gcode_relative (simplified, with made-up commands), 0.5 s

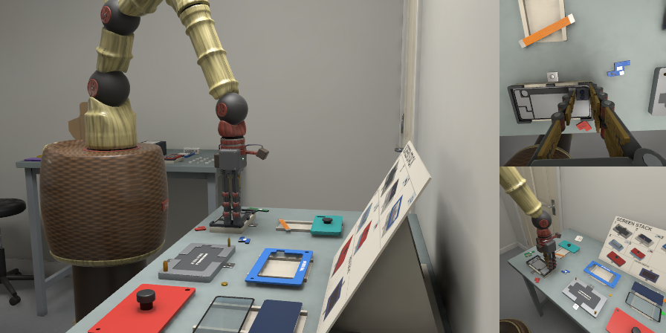R 473 -268 44, 0 0 -100, -10 -100 0, 29. Camera 700 -1575 389, -14 98 -16, 99 14 -2

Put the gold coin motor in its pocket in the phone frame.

G91 G1 X1.9 Y-22.1 Z29.6 A0.0 B0.0 C1.0 S23.3
